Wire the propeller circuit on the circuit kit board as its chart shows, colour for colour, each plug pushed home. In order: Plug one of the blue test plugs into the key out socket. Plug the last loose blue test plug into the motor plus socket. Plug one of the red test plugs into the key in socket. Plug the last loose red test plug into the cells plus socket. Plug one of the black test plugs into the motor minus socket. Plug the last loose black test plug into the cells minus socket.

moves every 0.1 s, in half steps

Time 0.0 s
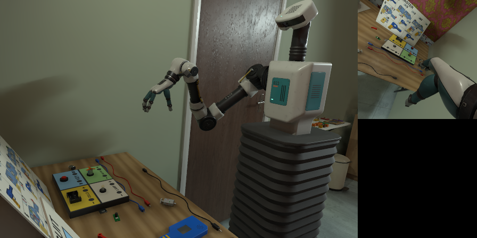C513 R481554524500600500412500452096t515488623i521606624m504606625r487607622l472604602e540570561

R504496498
Rm500498500
Ri498500500m500481499r500489501l500498501
Ri496500500m500456485r500458494l502476507
Ri495500500m502446462r502437467l506446496
Rm502460457r503451448l507440468
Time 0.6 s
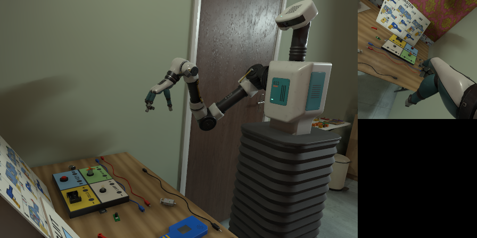C513 R481554524500600500412500452080t515488623i517606624m504560608r488561612l474575609e540570561

Ri498500500m502484470l505463455
Rl501490466
Rm500499494l500500486
Rm500500496r500500495l500501494
Rm500500497 B502498505
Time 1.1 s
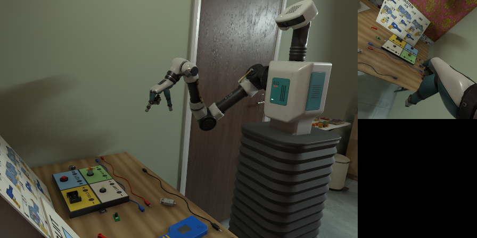C513 R481554524500600500412500452072t515488623i515605624m506544577r490540570l478538562e540570561

Rr500500498 B506493517
Rr500500499 B512487533
B517481547
B522477558
B525474566
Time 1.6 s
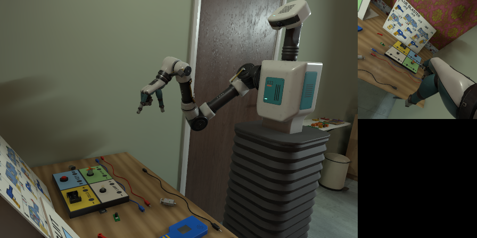C513 R471554508500600500420500441072t515488623i515606624m506544575r490540566l479539560e524570553

B526473569
R504496494 B525474567
B523477561
B519481551
B513486537
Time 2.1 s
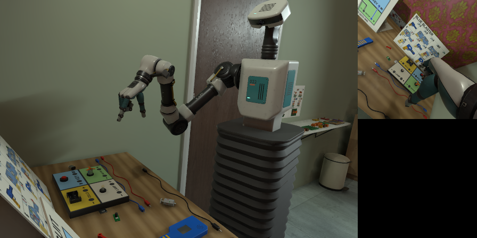C513 R457555476501600500436501423072t515488623i515606624m506544575r490540566l479539560e500570531

B508491521
hold
hold
hold
hold
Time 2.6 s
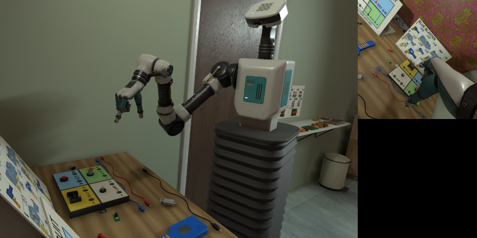C513 R457554471500600500439500421072t515488623i515606624m506544575r490540566l479539560e497570528

hold
hold
hold
hold
hold
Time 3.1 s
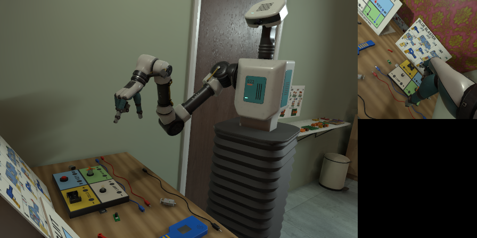C513 R456555471500600500439500421072t515488623i515606624m506544575r490540566l479539560e496570529

R496502509502502504500t500510502i500490502
R486508521504502504500t500512501i500489501
R472520539511504508500t500513501i500486501
R460530554516508514500t500510500i500489500
R446542567522512521500t500511500i500488500
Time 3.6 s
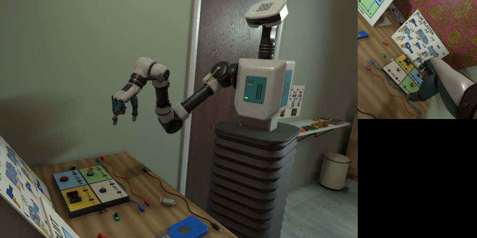C513 R450559478494600507436502423049t515503625i515589626m506544575r490540566l479539560e495570538

R439550575525512523500t500511500i500489500
R437558579526512525500t500510500i500488500
R437560579526512525500t500510500i500488500
R438562578525512523500t500509500i500488500
R439566575524512521500t500509500i500495500
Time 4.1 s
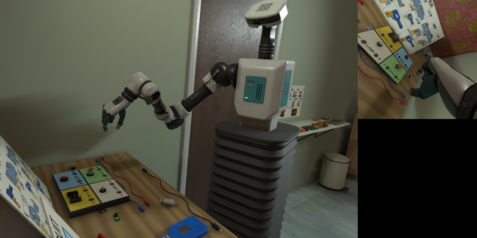C513 R432574499476592530427504431023t515519625i516570626m506544574r490540566l479539560e497570558

R441572574522512522500t500510500i500494500
R444574571522510522500t500504499i500493499m500500499l500500499
R448578571522508521500t501516495i502479494m500500497r500501498l500500498
R450584570519508520500t500505499i500495499m500500499r500501500l501500500
R455592565516506519500t501514496i502490496m500500498r500500498l501500499
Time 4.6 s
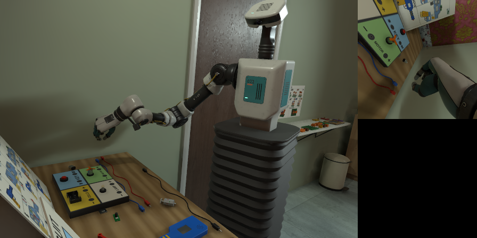C513 R416594518464579549421502439000t516534622i517553622m506544572r490540565l479539559e503572568

R461594556514504515500t499495502i498511503m500500502r500500501l500500501
R472590543513502512500
R484580526509500509500
R495558512
R499538503
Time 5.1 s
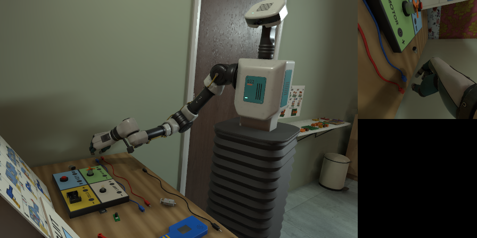C513 R409614528458571557420501440008t515530624i515563625m506544574r490540566l478539559e510577566

R502518499
hold
hold
R502496499
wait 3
R504492498
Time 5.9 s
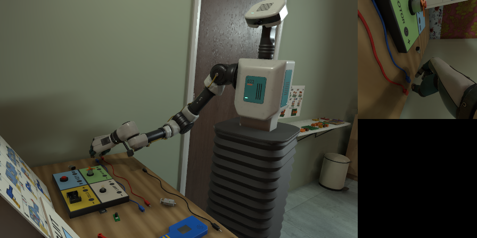C513 R409618529458571556420500440009t515529624i515564625m506544574r490540566l478539560e511578565

hold
hold
hold
R502498499
R501504502
R501508502501502502500
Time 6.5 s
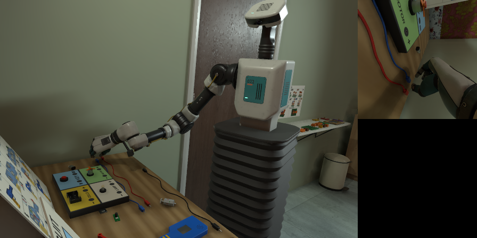C513 R409618529458571556420500440009t515529624i515564625m506544574r490540566l478539560e511578566

R503508501
R503508501
R501508502
R502508499
R502506499
